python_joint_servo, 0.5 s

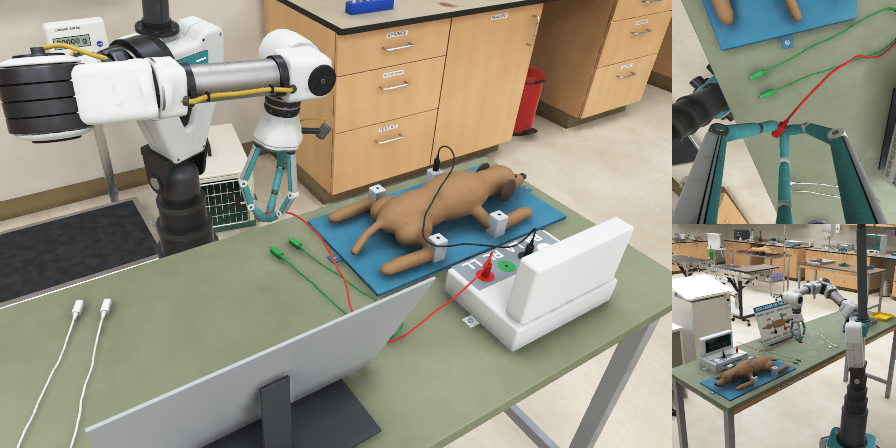R joints 124 41 -106 113 -70 94 -47, 415 -140 129, -7 -15 -99, 42 -90 11, 6, tips 0 -16 198, 3 4 197, -5 4 198. Torso joints 266. Base. Camera 987 -773 728, -45 67 -59, 82 57 3
arm.servo_j([2.168, 0.721, -1.858, 1.974, -1.218, 1.647, -0.817])
arm.gripper.move(0.006)
arm.move_thumb(0.000, -0.016, 0.198)
arm.move_index(0.003, 0.004, 0.197)
arm.move_middle(-0.005, 0.004, 0.198)
torso.move(0.266)
base.move(0.000, 0.000, 0.000)

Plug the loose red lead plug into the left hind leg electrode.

arm.servo_j([2.366, 0.509, -1.720, 2.158, -1.451, 1.444, -0.283])
arm.gripper.move(0.017)
arm.move_thumb(0.000, 0.005, 0.191)
arm.move_index(-0.017, -0.013, 0.185)
arm.move_middle(0.017, -0.012, 0.186)
